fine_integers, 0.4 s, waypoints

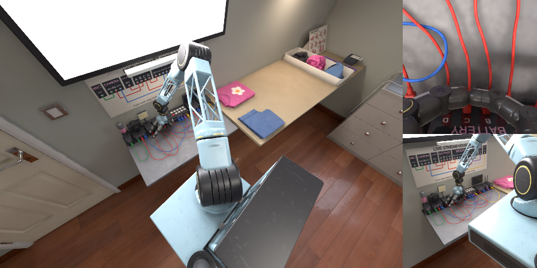R 720 -189 36, 4 5 -100, 14 99 5, 0, tips 0 -11 158, 30 128 154, 0 6 159, -30 126 155. Base. Camera -11 151 994, 41 -42 -81, -72 -69 0
71956,-18861,3564,2156,30936,790,0,0,-1135,15753,3034,12752,15429,0,641,15934,-3035,12611,15534,0,0,0

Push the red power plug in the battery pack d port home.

72676,-18873,3547,2134,30847,809,1684,0,-2238,15849,3034,12581,15598,0,2198,16036,-3034,12511,15634,-11,0,-1
